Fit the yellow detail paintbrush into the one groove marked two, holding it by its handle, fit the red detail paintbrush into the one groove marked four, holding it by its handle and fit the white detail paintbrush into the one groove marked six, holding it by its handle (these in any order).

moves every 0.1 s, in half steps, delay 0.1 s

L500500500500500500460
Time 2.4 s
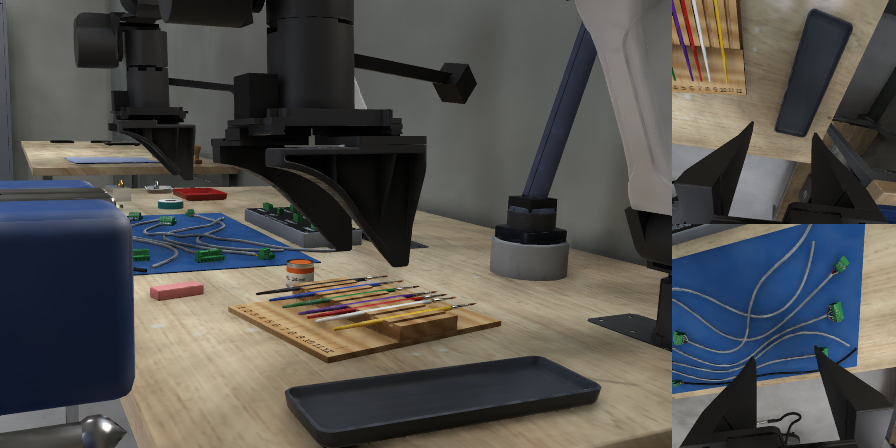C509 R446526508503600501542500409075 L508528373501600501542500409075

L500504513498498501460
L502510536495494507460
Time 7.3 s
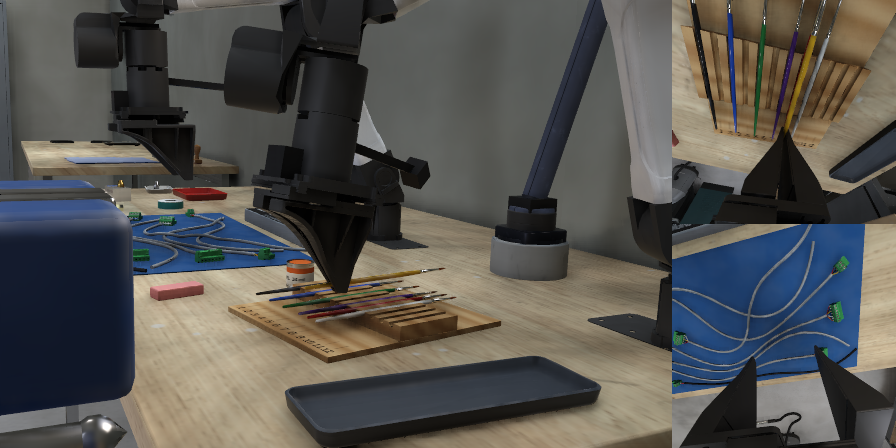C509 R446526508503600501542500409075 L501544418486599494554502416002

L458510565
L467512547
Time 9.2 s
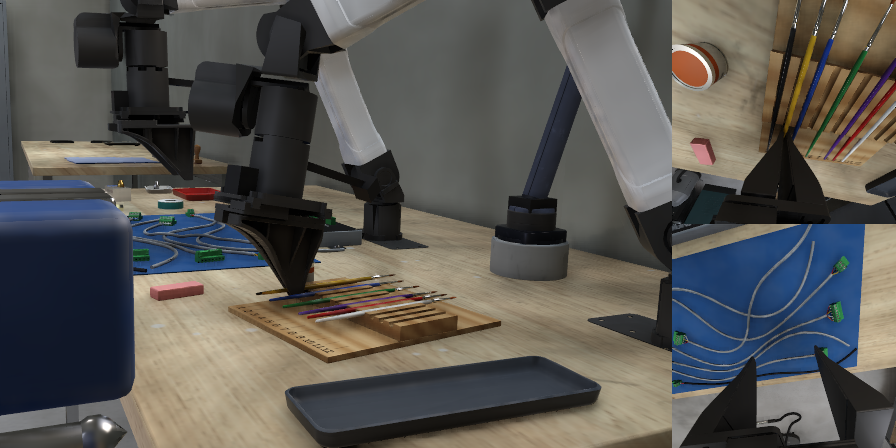C509 R446526508503600501542500409075 L492550430488599494554501416002

hold
hold
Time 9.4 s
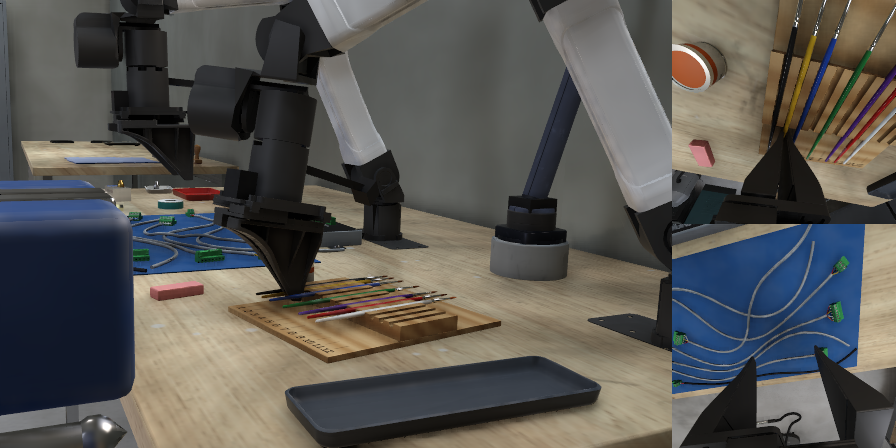C509 R446526508503600501542500409075 L492550430487599494554502416002

L501506502
L500504503
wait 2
L500502503500500500510
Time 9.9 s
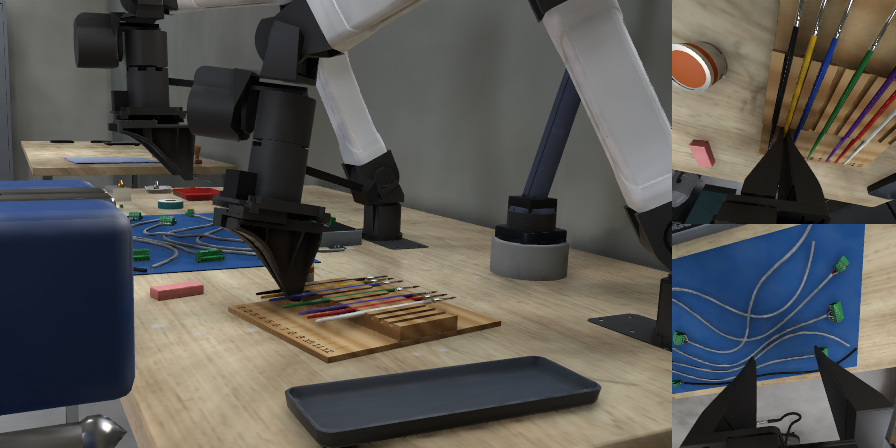C509 R446526508503600501542500409075 L492550430487599494554502416002

L500502503500500500508
hold
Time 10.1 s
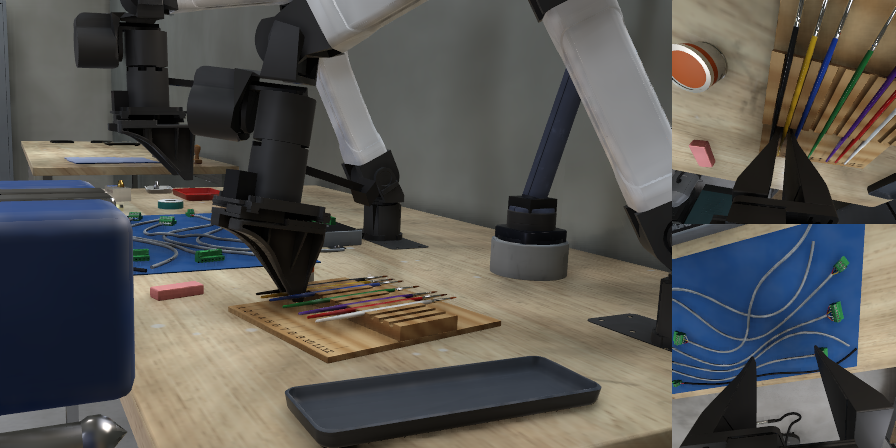C509 R446526508503600501542500409075 L492550431487599494554502416011

hold
hold
hold
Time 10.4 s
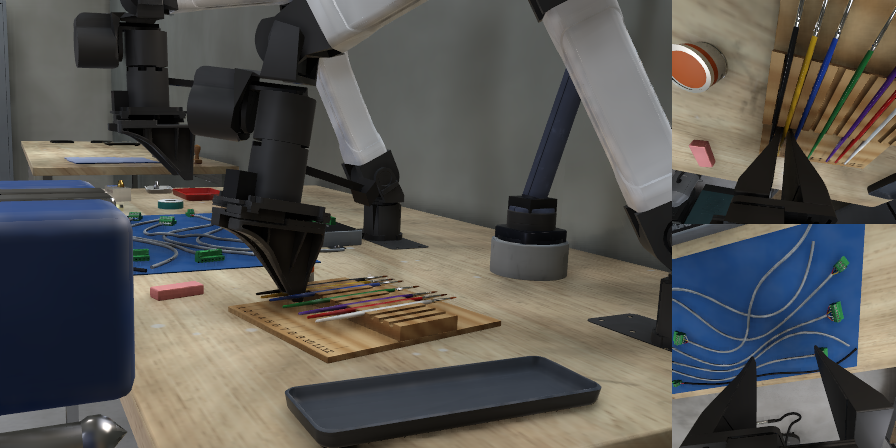C509 R446526508503600501542500409075 L492550431487599494554502416010

L500492500
L500470500
L510456487501500502500
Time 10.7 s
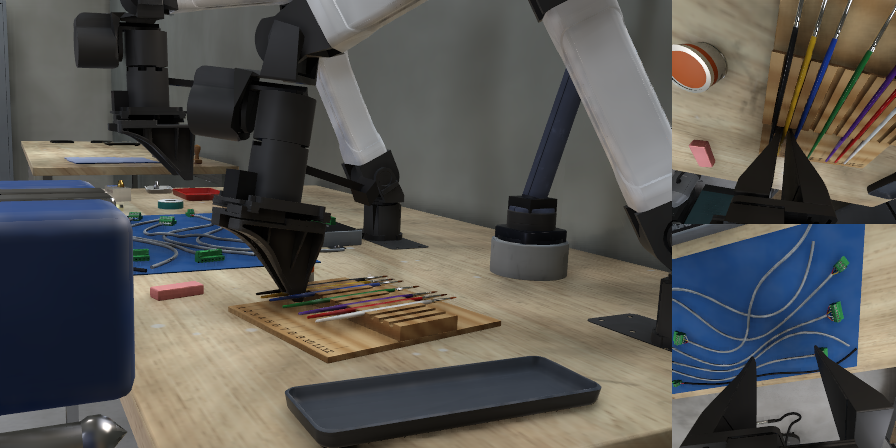C509 R446526508503600501542500409075 L493549430488599494554501416010

L523454459503502503500
L539466432504502505500
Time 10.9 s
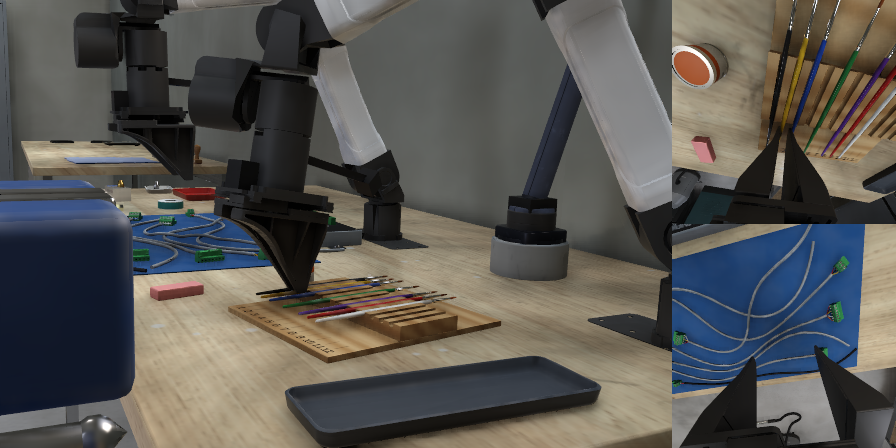C509 R446526508503600501542500409075 L494545428488599494554502416010

L553488415
L554504425504500502500
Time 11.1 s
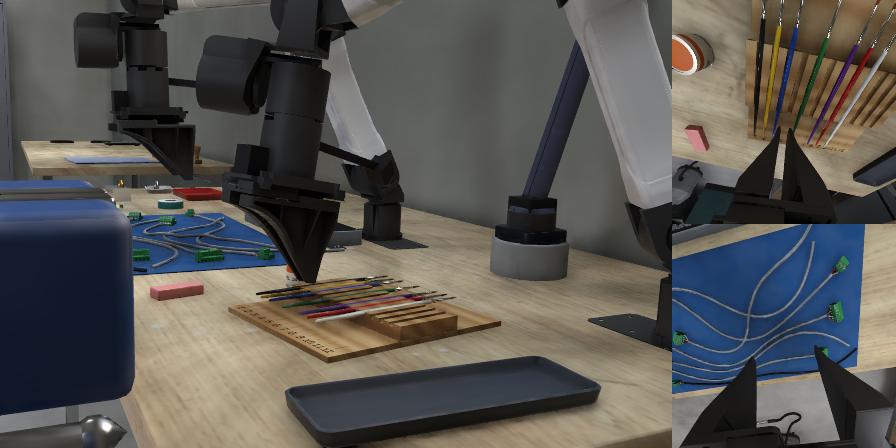C509 R446526508503600501542500409075 L498543421486599495554503416010

L542512448
L525510471
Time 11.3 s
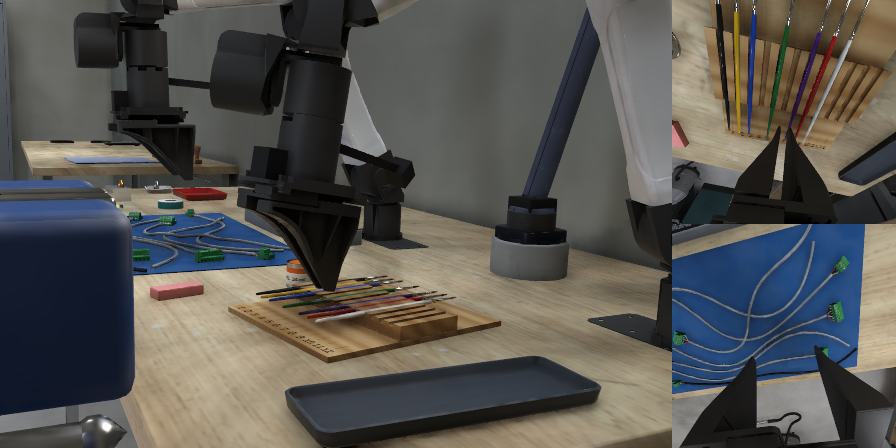C509 R446526508503600501542500409075 L503545415486599496554504416010

L511504485
hold
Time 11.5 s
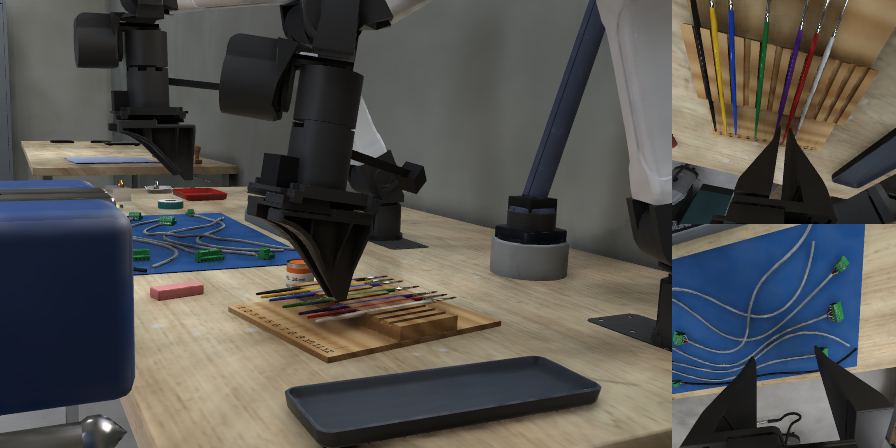C509 R446526508503600501542500409075 L503545413486599496554504416010

L502498499
hold
hold
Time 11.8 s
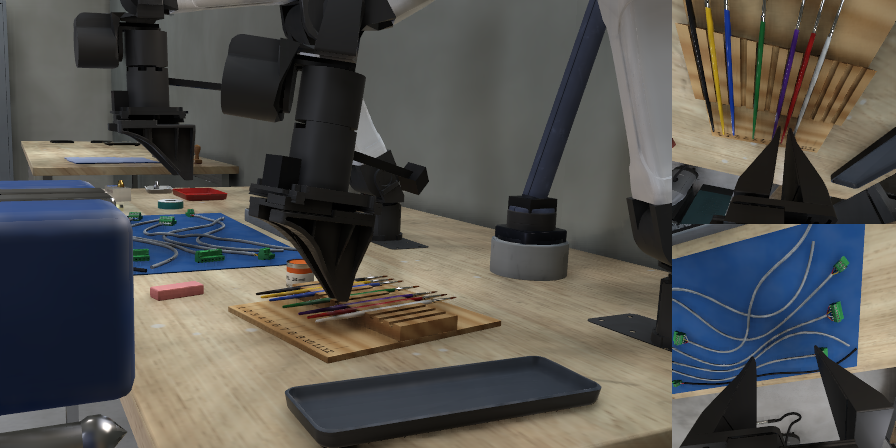C509 R446526508503600501542500409075 L503545413487599496554504416010

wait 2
L502504499
L503512495
L503516495500500503500
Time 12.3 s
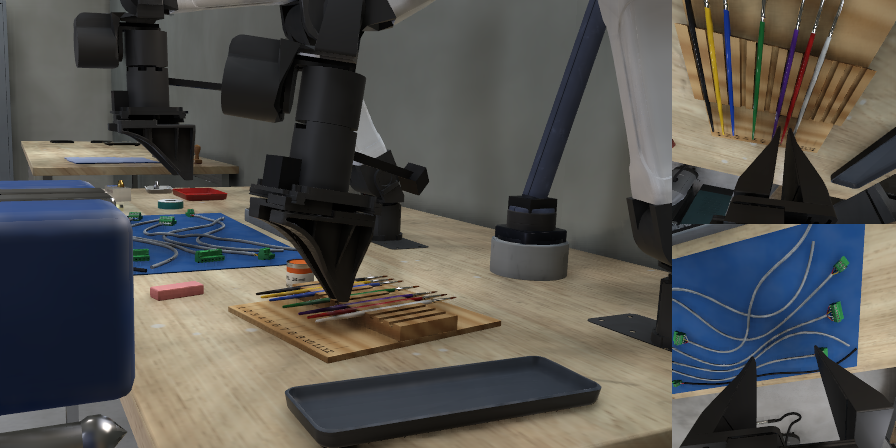C509 R446526508503600501542500409075 L504546413487599496554504416010

L502516496
L500514500
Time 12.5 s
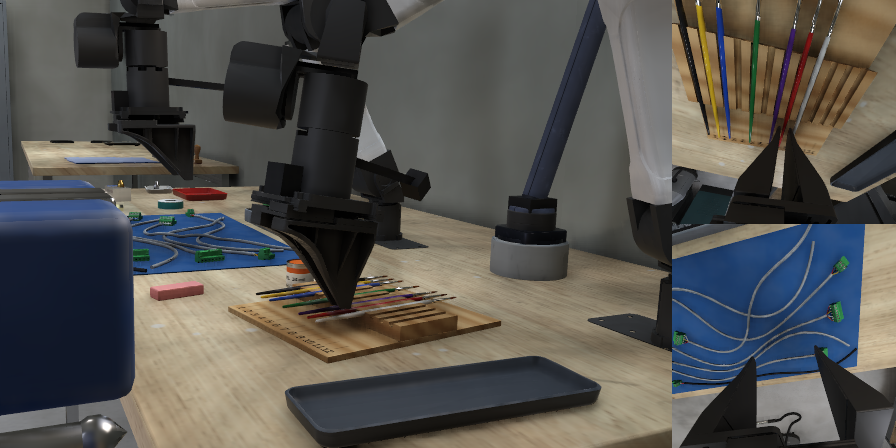C509 R446526508503600501542500409075 L504548413486599496554504416010

L499510498500502503500
L499506498500500503500
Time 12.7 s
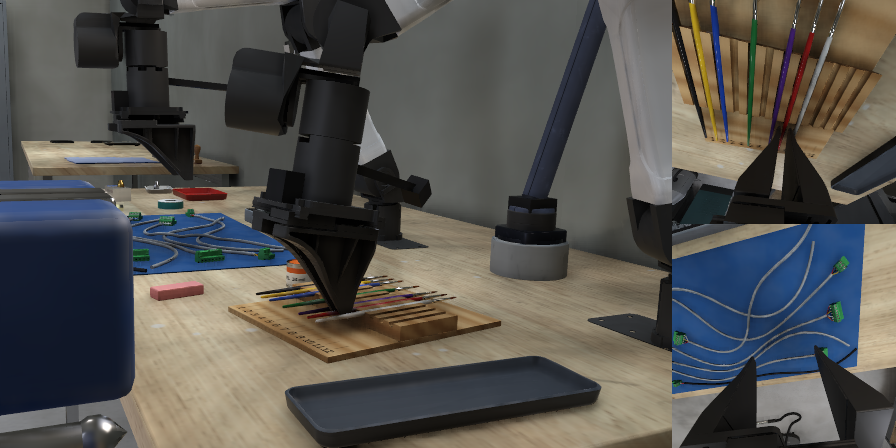C509 R446526508503600501542500409075 L504549413486599496554504416010

hold
hold
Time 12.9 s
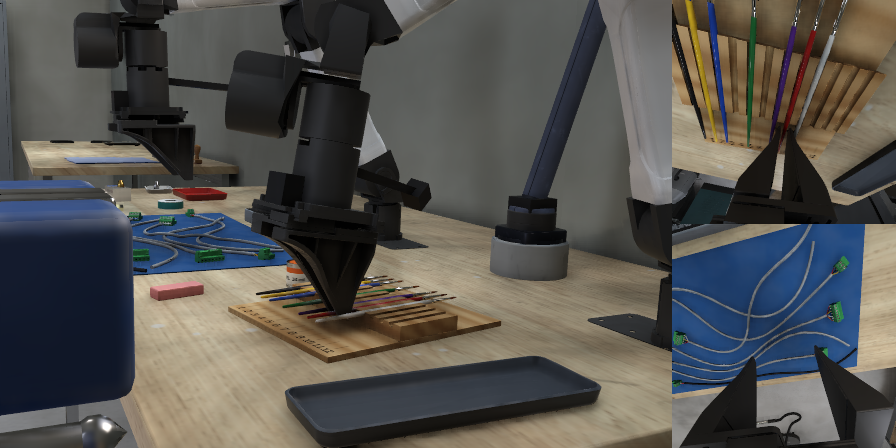C509 R446526508503600501542500409075 L504549413485599496554505416010

hold
hold
L499500498500500500490
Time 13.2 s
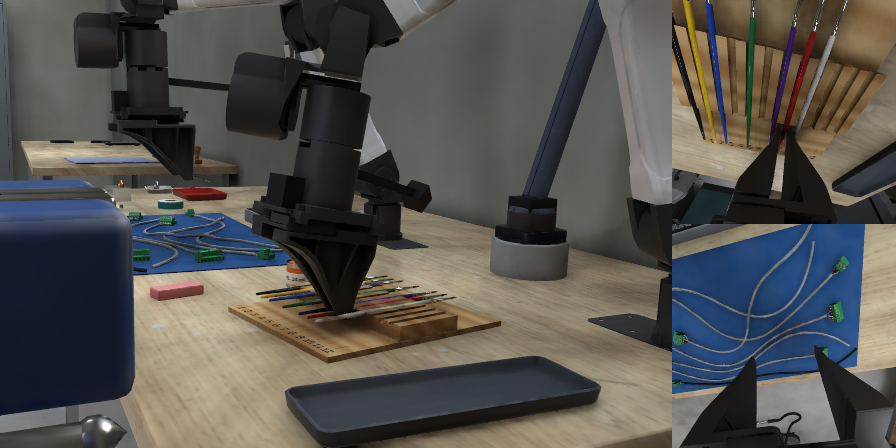C509 R446526508503600501542500409075 L504550413485599496554505416010

hold
hold
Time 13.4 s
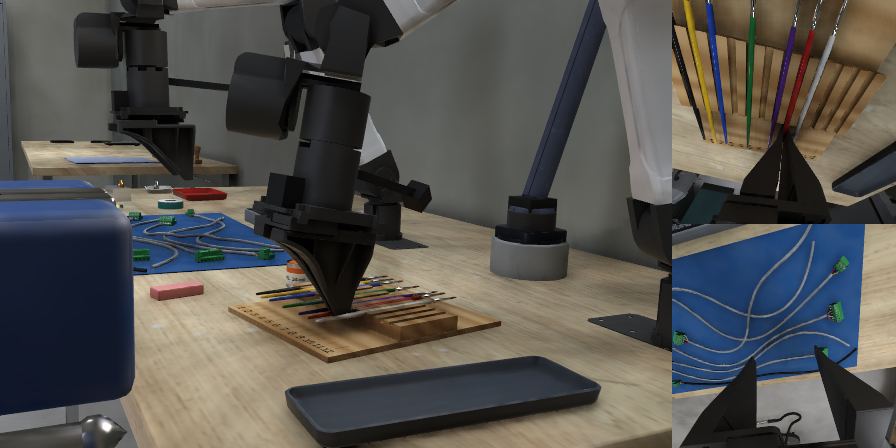C509 R446526508503600501542500409075 L504550413485599496554505416003

hold
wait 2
L500490500
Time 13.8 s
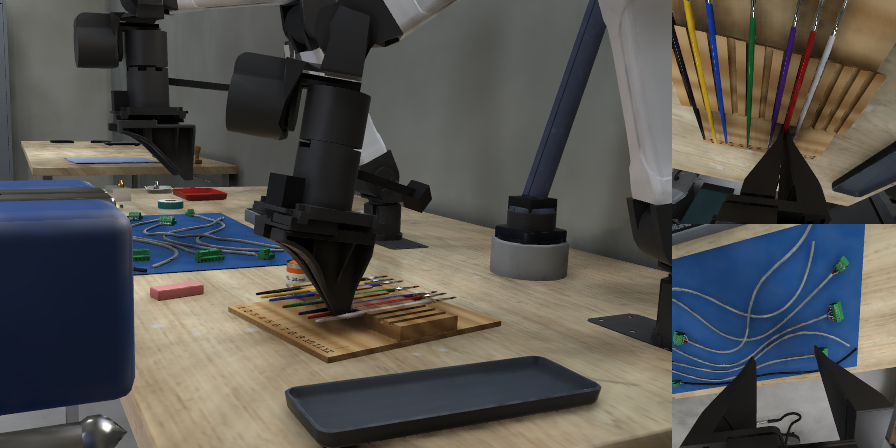C509 R446526508503600501542500409075 L504550413485599496554505416003

L500472500500500503500
L494462508
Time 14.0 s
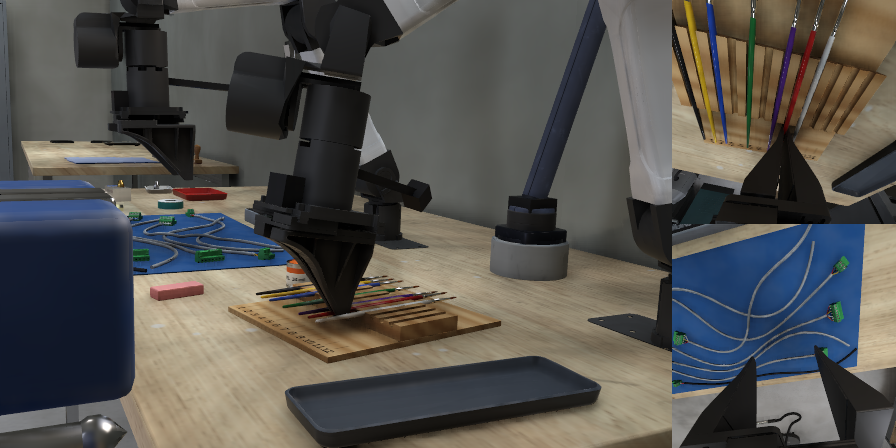C509 R446526508503600501542500409075 L504548413485599496554505416003

L481460524498500501500
L469472540497500500500
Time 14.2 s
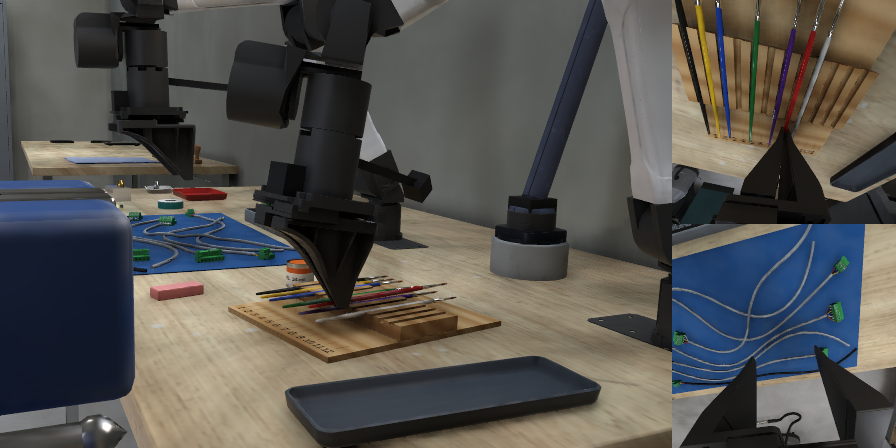C509 R446526508503600501542500409075 L503545414485599496554505416003

L461490552
L464508550
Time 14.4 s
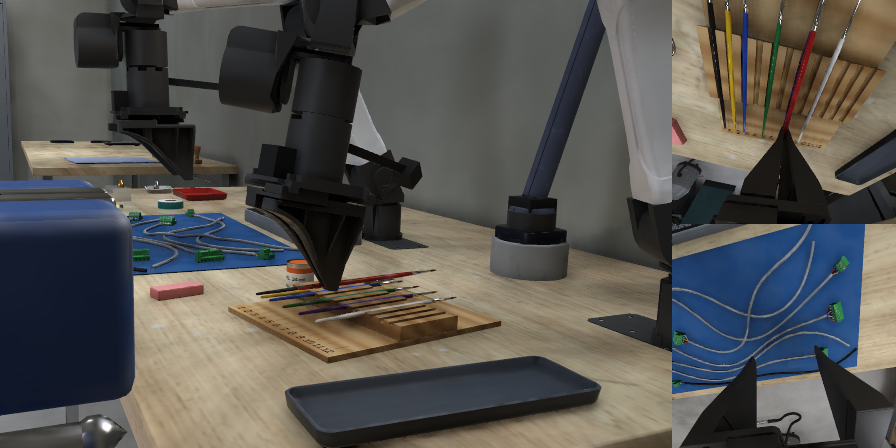C509 R446526508503600501542500409075 L499543420484599495554504416003

L472516538500500500500
L483514523
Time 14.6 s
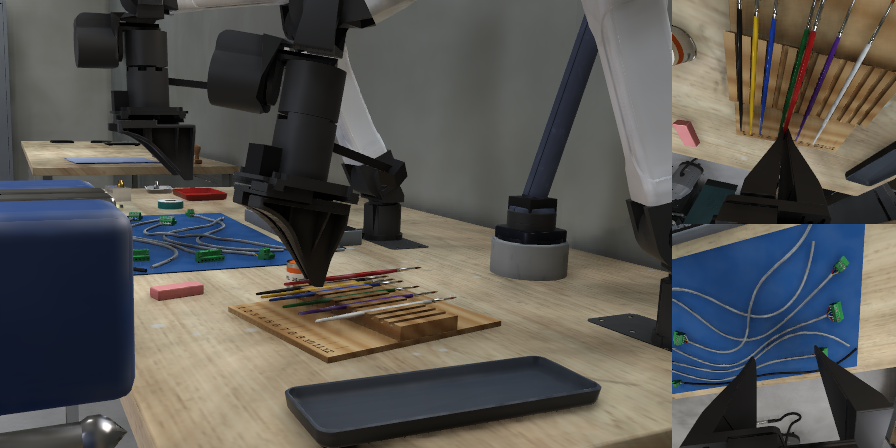C509 R446526508503600501542500409075 L497545422485599495554504416003

L491508511
hold
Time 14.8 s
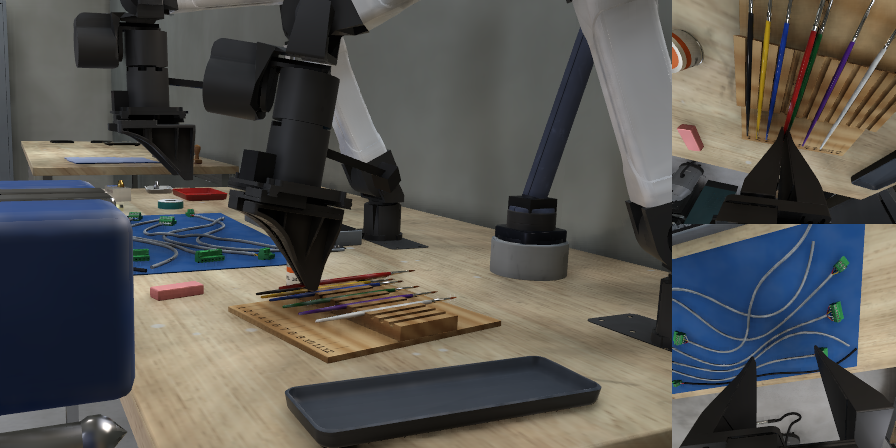C509 R446526508503600501542500409075 L496546423485599495554504416003

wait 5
L497506503
L500510506500498500500
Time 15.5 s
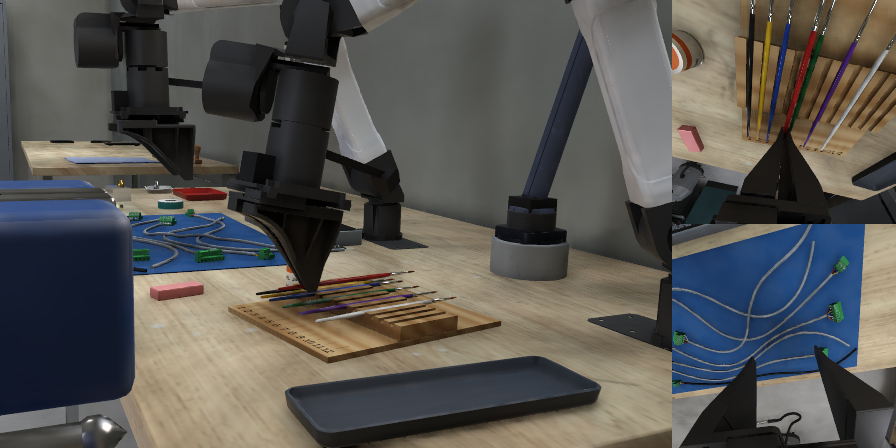C509 R446526508503600501542500409075 L496546423485599496553504416003

L500516506
L501518504
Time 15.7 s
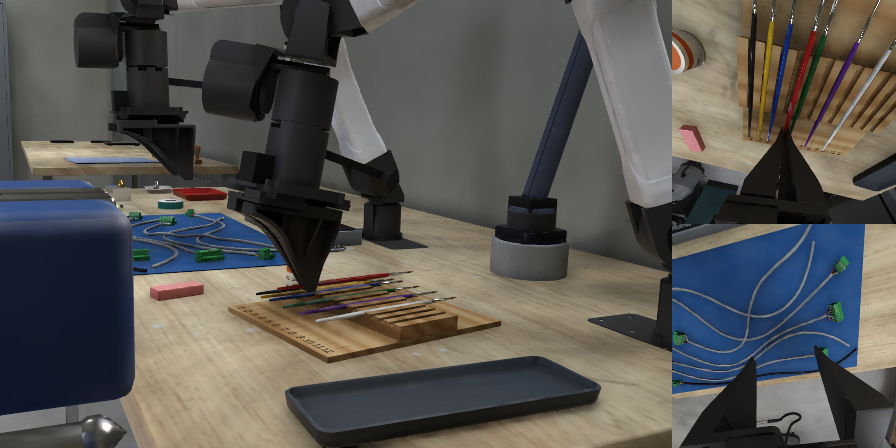C509 R446526508503600501542500409075 L496546424484599496554505416003

L500520503
L498518501
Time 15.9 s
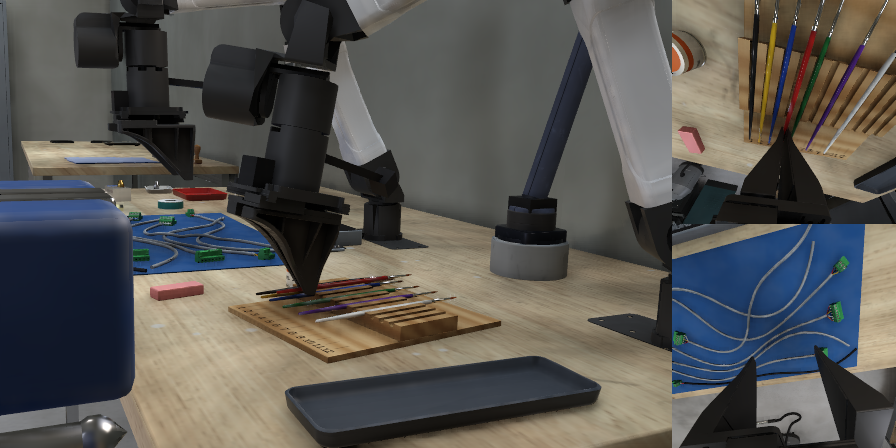C509 R446526508503600501542500409075 L496547424484599496554505416003

L498516501
L501514502499500498500
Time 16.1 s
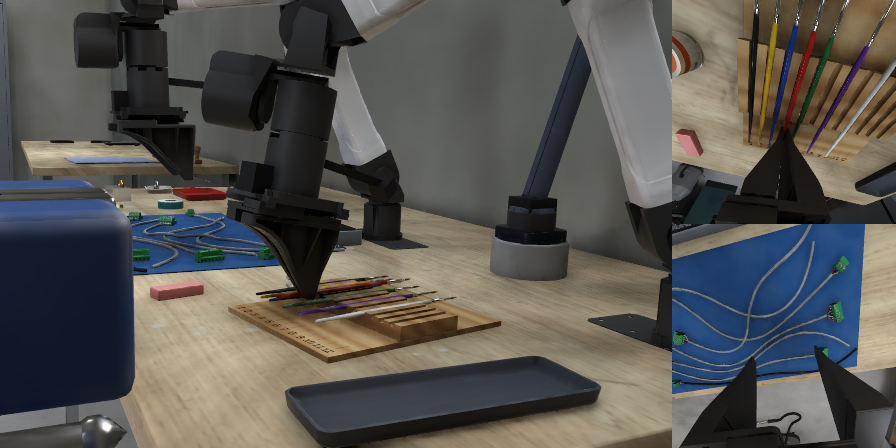C509 R446526508503600501542500409075 L496549424484599496554505416003

hold
hold
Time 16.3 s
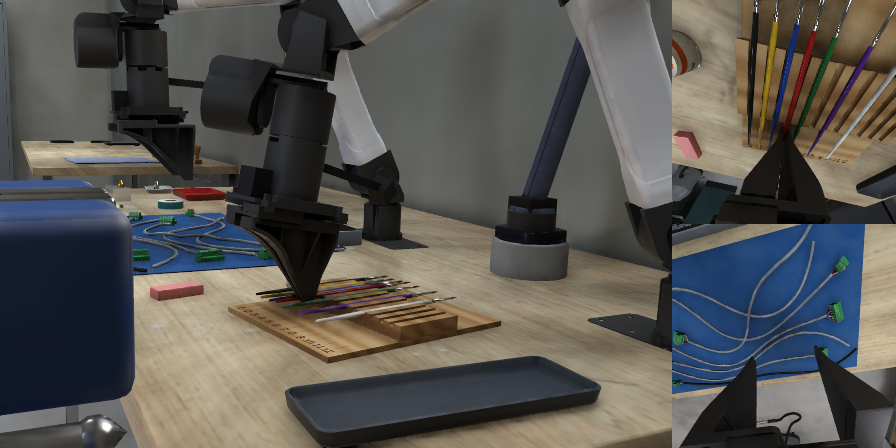C509 R446526508503600501542500409075 L496549425485599495554505416003

L498504501
L498502501
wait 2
L498502501500500500510
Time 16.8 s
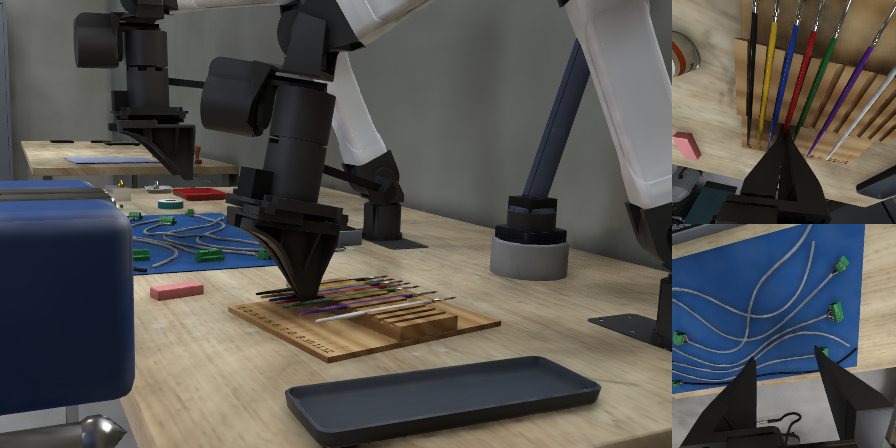C509 R446526508503600501542500409075 L496549424485599495554504416003

L498502501500500500508
hold
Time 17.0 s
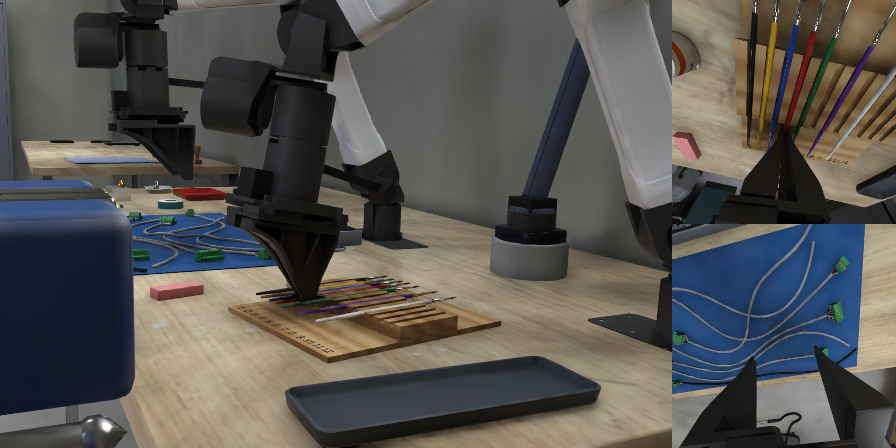C509 R446526508503600501542500409075 L496549424485599496554505416012

hold
hold
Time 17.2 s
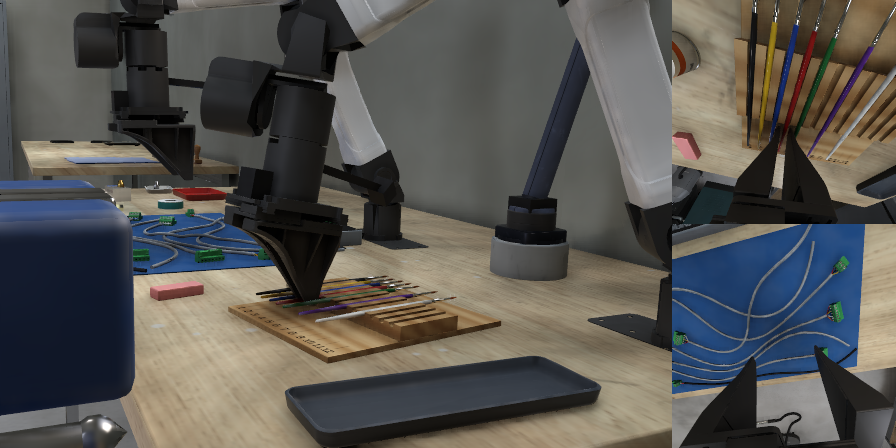C509 R446526508503600501542500409075 L496549424485599496554505416011

hold
L498492501
L498472501
L509462489
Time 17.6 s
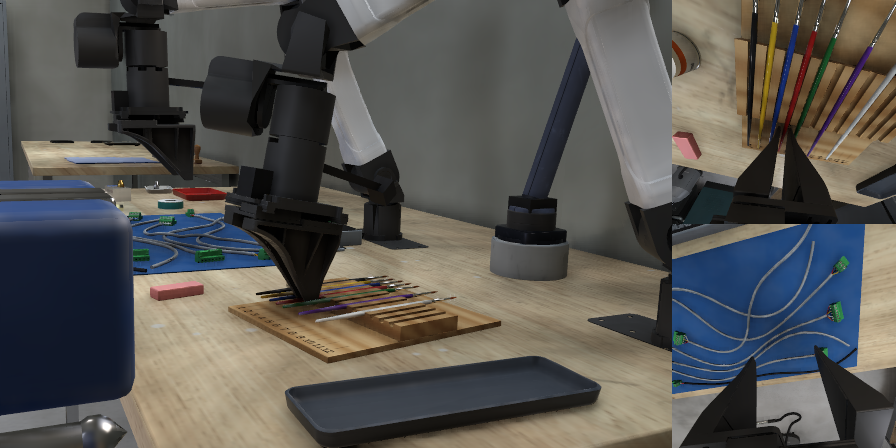C509 R446526508503600501542500409075 L496548424485599495554504416011

L527460467
L541472446503502500500
